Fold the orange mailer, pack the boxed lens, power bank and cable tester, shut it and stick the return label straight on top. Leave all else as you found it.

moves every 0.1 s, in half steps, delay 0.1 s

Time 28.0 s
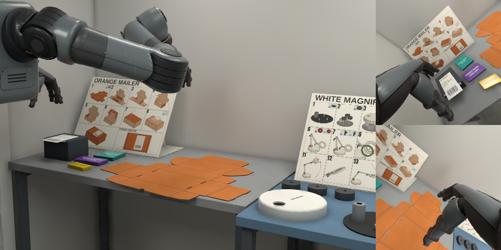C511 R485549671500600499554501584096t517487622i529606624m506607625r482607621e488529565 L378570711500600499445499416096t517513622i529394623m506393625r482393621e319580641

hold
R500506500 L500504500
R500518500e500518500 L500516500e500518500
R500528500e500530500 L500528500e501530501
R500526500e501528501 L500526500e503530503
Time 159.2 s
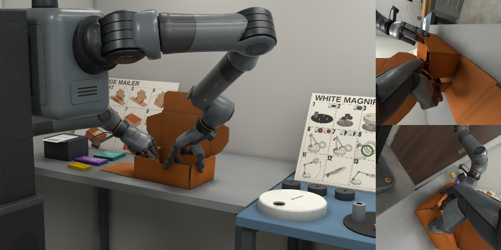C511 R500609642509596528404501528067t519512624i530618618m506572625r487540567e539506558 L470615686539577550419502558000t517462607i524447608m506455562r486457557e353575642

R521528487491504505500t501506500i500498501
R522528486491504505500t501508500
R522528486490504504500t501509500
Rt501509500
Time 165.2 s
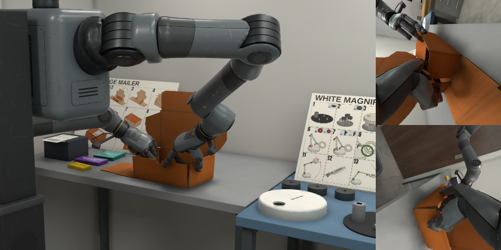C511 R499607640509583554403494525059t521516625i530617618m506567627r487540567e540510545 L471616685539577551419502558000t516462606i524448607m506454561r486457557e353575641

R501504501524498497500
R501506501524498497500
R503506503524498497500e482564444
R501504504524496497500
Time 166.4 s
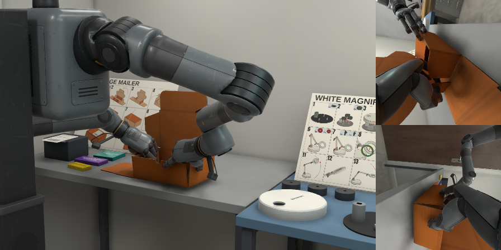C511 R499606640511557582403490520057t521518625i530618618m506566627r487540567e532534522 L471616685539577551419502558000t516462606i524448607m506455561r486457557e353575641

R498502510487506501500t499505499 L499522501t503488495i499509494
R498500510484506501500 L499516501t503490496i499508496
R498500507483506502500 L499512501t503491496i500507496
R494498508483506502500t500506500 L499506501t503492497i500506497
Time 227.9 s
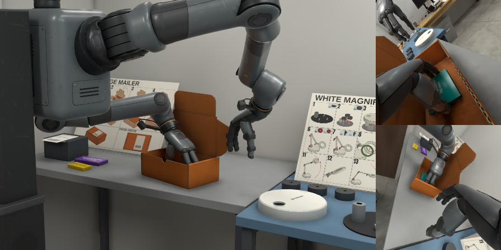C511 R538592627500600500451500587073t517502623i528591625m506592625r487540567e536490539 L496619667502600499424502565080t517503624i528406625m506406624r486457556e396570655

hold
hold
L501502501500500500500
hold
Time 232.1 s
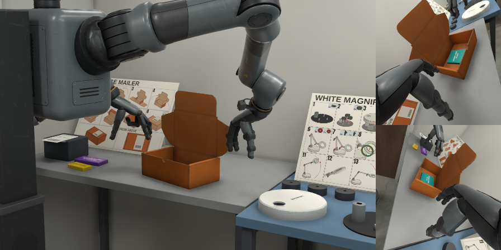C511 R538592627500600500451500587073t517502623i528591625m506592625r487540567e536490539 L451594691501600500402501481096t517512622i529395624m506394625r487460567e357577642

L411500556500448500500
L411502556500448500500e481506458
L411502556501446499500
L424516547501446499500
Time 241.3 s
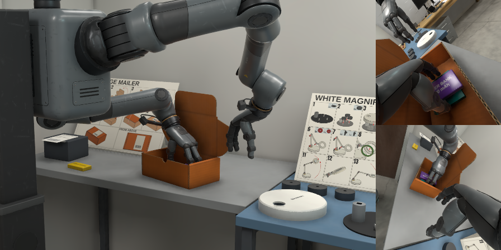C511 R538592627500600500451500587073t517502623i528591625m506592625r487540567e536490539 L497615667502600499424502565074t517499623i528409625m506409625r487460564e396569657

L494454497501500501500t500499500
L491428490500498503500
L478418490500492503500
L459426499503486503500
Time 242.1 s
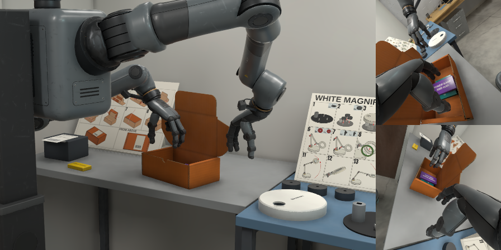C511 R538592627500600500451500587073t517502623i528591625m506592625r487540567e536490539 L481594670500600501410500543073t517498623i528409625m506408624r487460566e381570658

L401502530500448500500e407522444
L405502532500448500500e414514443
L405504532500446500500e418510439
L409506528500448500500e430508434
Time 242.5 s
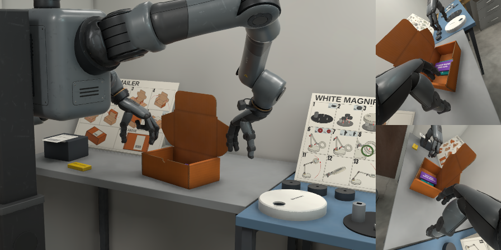C511 R538592627500600500451500587073t517502623i528591625m506592625r487540567e536490539 L459594677501600501400501502073t517498623i528409625m506408625r487460566e360575647

L408510529500448500500
L406516531501448499500
L404524530501448499500
L402528529500448500500
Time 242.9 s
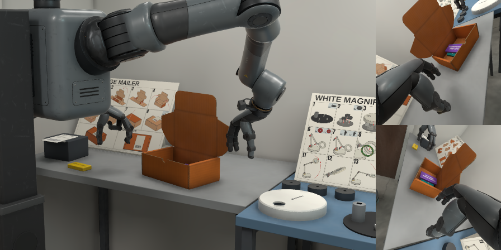C511 R538592627500600500451500587073t517502623i528591625m506592625r487540567e536490539 L437597684502600501407502462073t517498623i528409625m506408624r487460566e345576631

L404530528500448500500
L407532528500448500500
L419528524500454500500
L441522518501466501500
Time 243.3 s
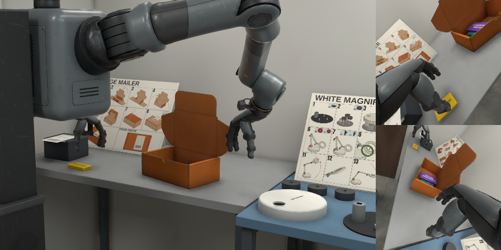C511 R538592627500600500451500587073t517502623i528591625m506592625r487540567e536490539 L416604690502600501429502429073t517498623i528409625m506408625r487460566e337575612

L465514512501480501500
L486506505
hold
hold
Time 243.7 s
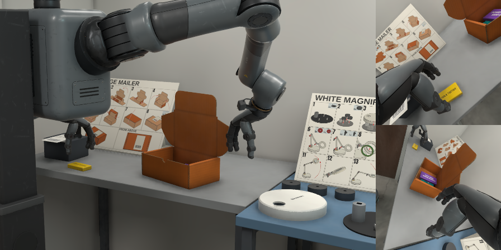C511 R538592627500600500451500587073t517502623i528591625m506592625r487540567e536490539 L409606692501600502439502421073t517498623i528409625m506408624r487460566e337574605

hold
L500522500500498500500t500499500
L496542501500496500500t500492500i500503500m500504500
L496550501t500497500i500502500m500502500
L497548500500498500500t500495500i500502500m500503500
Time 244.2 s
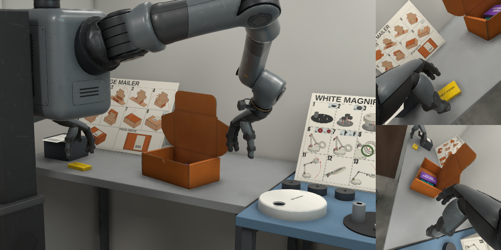C511 R538592627500600500451500587073t517502623i528591625m506592625r487540567e536490539 L409611692501600502440502420071t517497623i528409625m506409625r487460566e338574604

L499544501t500501500i500502500
L500536500
L500520500i500501500
L500506500
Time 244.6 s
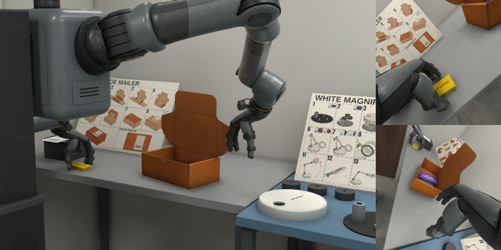C511 R538592627500600500451500587073t517502623i528591625m506592625r487540567e536490539 L408620692501600501441501420065t517494624i527412625m506412625r487460566e339575602

hold
hold
Lt500495500i500504500m500505500
hold
Li500504500m500505500
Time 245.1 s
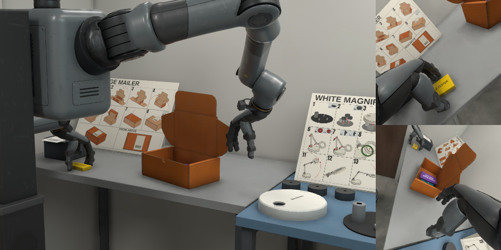C511 R538592627500600500451500587073t517502623i528591625m506592625r487540567e536490539 L408621692500600501441501420063t517494623i527414625m506414625r487460566e339575602

Lt500494500i500504500m500505500
Li500505500m500505500
Lt500494500i500505500m500505500
Li500505500m500505500
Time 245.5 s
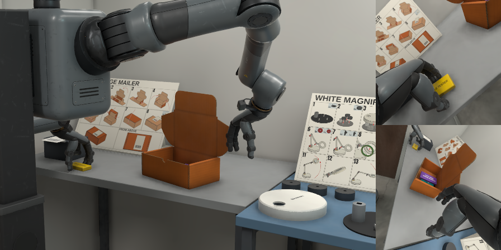C511 R538592627500600500451500587073t517502623i528591625m506592625r487540567e536490539 L408621692500600501441501420056t516492623i527419625m506420625r487460566e339575602

Lt500494500i500505500m500505500
Li500505500m500505500
Lt501494500i499505500m500505500
Lt501494500i499506500m500505500
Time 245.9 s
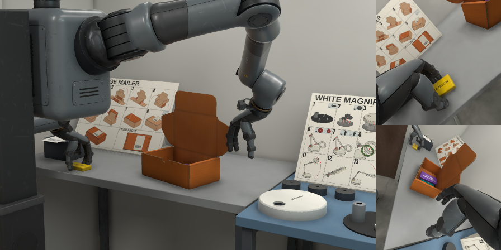C511 R538592627500600500451500587073t517502623i528591625m506592625r487540567e536490539 L408621692500600501441501420048t516490623i526425625m506426625r487460566e339575602

Lt501494500i499506500m500505500
Lt500494500i499506500m500505500
Lt500494500i499506500m500505500
Lt500494500i499506500m500505500
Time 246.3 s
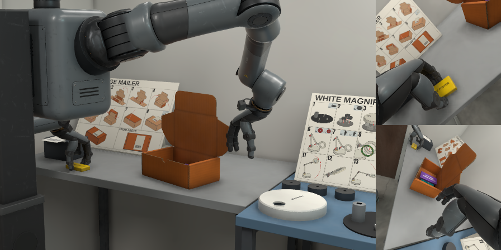C511 R538592627500600500451500587073t517502623i528591625m506592625r487540567e536490539 L408621692500600501441501420039t516487623i525432625m506432625r487460566e339575602

Lt500498500i500502499m500501499
Lt501492500i500503499m500502499
Lt501487499i500505498m500504498r500500497
Lt501484498i499507498m500506498
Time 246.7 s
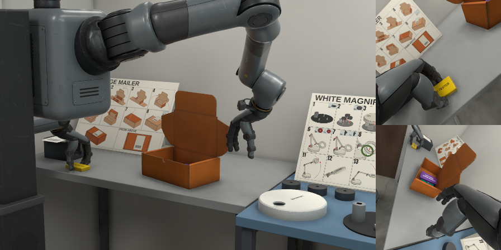C511 R538592627500600500451500587073t517502623i528591625m506592625r487540567e536490539 L408621692501600501441501420037t516487624i525433625m506433624r487460566e339575602

Lr500500497
L499492501t502484498i499508498m500506498r500500497
L499472501r500500497e501502499
L503454500
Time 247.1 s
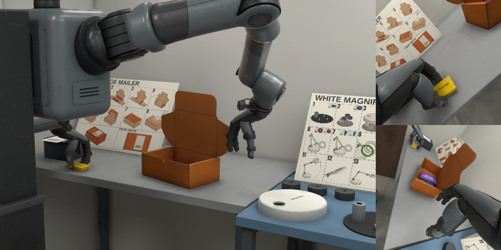C511 R538592627500600500451500587073t517502623i528591625m506592625r487540567e536490539 L408619692500600501441501420035t516486623i525434625m506434624r487459562e339575602

L510444496r500500497
L526444493500510500500
L546454485500528500500
L565462482500542500500t501484498r500499498
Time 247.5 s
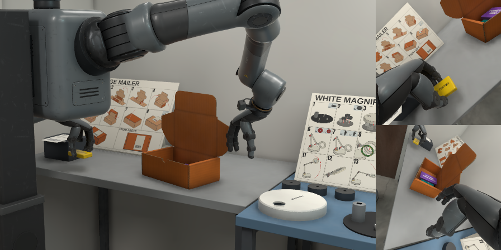C511 R538592627500600500451500587073t517502623i528591625m506592625r487540567e536490539 L412608691501600502436502423035t517486623i525434625m506434624r487459559e339576605

L578466479499548501500
L586468476499550501500
L591468475500550500500r500499499
L592472474500550500500
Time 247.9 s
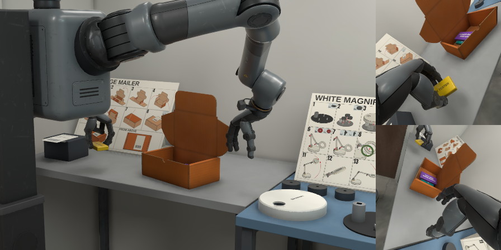C511 R538592627500600500451500587073t517502623i528591625m506592625r487540567e536490539 L431600686501600501413501452035t516485624i525434625m506434624r487458557e340576620

L593478472499550499500
L592486474499550499500
L591494475499550499500e563498567
L588500475499550501500e570498560
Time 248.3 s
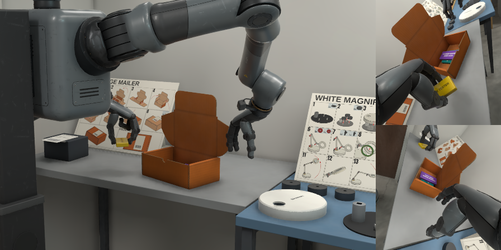C511 R538592627500600500451500587073t517502623i528591625m506592625r487540567e536490539 L451596680501600501401501488035t516485624i525434625m506434624r486458557e349575638

L592504474500550500500
L592508474499548499500
L592508474499548499500
L595506474499550499500
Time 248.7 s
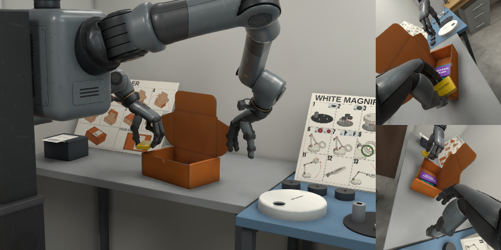C511 R538592627500600500451500587073t517502623i528591625m506592625r487540567e536490539 L472597674501600500404501526035t516485624i525434625m506434624r486458557e366574652

L596506475499550499500
L586506476500544500500
L573506480500536500500
L549502486499524499500
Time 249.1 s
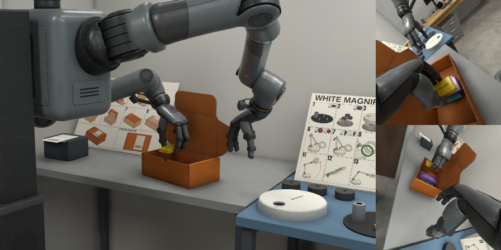C511 R538592627500600500451500587073t517502623i528591625m506592625r487540567e536490539 L492598668500600499419501559035t516485624i525434625m506434624r486458557e387568661

L519500494500512497500
hold
hold
hold
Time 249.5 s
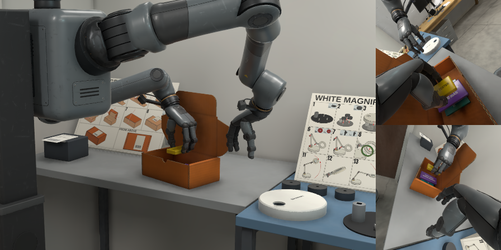C511 R538592627500600500451500587073t517502623i528591625m506592625r487540567e536490539 L496599667501600499425502566035t516485624i525434625m506434624r486458557e395565662

hold
L503524500
L500548500
L497556500
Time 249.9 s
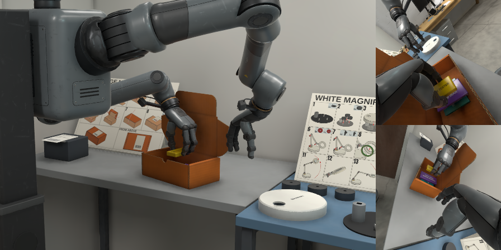C511 R538592627500600500451500587073t517502623i528591625m506592625r487540567e536490539 L496602667502600499424502565035t516485624i525434625m506434624r486458557e395566661

L500552500
L500540500
L500526500
hold
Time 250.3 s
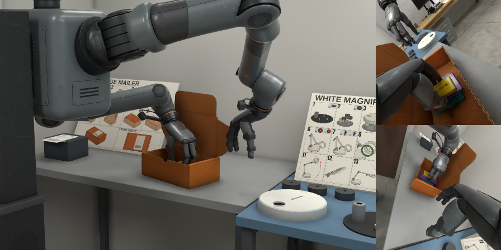C511 R538592627500600500451500587073t517502623i528591625m506592625r487540567e536490539 L496612667502600499424502565035t516485624i525434625m506434624r486458557e394567659

L497508500
hold
hold
Re502510493
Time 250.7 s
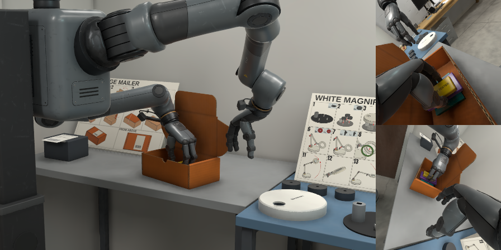C511 R538592627500600500451500587073t517502623i528591625m506592625r487540567e536490539 L496612667502600499424502565035t516485624i525434624m506434624r486458557e394568659

Re502520482
Re503530476
Re503536473
Re501534475
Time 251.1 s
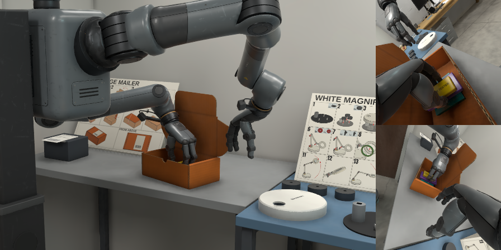C511 R538592627500600500451500587073t517502623i528591625m506592625r487540567e537494536 L496612667502600499424502565035t516485624i525434624m506434624r486458557e394568659

R501502499e500530476
Re500532479
R500500500e500538479
Re500540482
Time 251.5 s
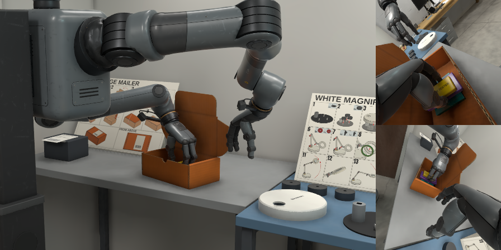C511 R538592627500600500451500587073t517502623i528591625m506592625r487540567e537501531 L496612667502600499424502565035t516485624i525434624m506434624r486458557e394568659

Re498536483
Re496540487 Lt503484498i499507499r500499500
R499502501500498500500e497542484 Le499502499
R500500503e494558481 Le497500500
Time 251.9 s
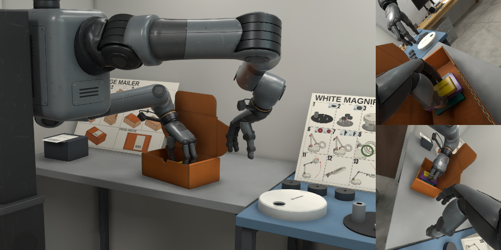C511 R538592627500600500451500587073t517502623i528591625m506592625r487540567e537508527 L496612667502600499424502565035t516486624i525434625m506434624r486457557e394568659

Re492554483
R501500501500500500500e491554487
Re489560491
Re485566492
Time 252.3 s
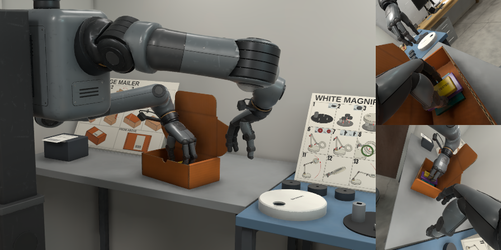C511 R538592627500600500451500587073t517502623i528591625m506592625r487540567e535521523 L496612667502600499424502565035t517486624i525434625m506434624r486457557e394568659

R499502501e481572493
Re477574499
Re473580506
Re467582511
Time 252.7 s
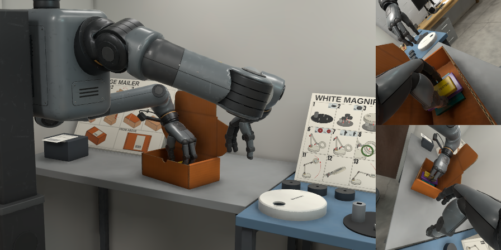C511 R538592627500600501451500587073t517502623i528591625m506592625r487540567e531536522 L496612667502600499424502565035t517486624i525434625m506434624r486457557e394567659

R500500503e452610522
R500504500499500501500e452594527
Re468558524
R499502501
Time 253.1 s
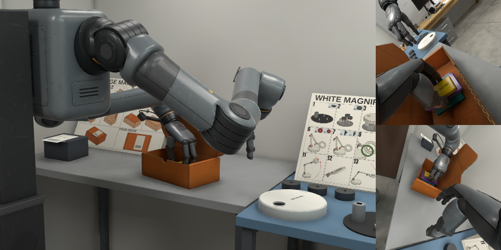C511 R538592627500600500451499587073t517502623i528591625m506592625r487540567e522554525 L496612667502600499424502565035t517486624i525434625m506434624r486457557e394567659

hold
hold
hold
L501500501500500500500
hold
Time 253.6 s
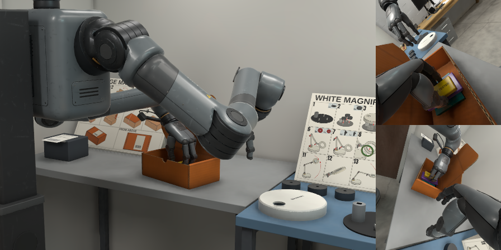C511 R538592627500600500451500587073t517502623i528591625m506592625r487540567e521557526 L496612667502600499424502565035t517486624i525434625m506434624r486457557e394568659

hold
hold
L500500500
Lt500484498m500505499
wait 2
